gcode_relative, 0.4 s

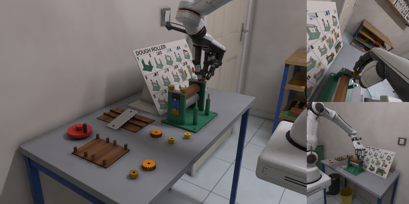R 514 -132 171, -1 0 -100, -20 -98 0, 15, tips 21 49 176, 34 85 177, 9 86 178, -15 61 79, -31 59 72. Base. Camera 51 881 496, 54 -76 -38, -81 -58 1

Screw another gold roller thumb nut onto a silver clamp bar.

G91 G1 X1.5 Y-0.7 Z0.0 A0.0 B-0.2 C-25.9 S0.2
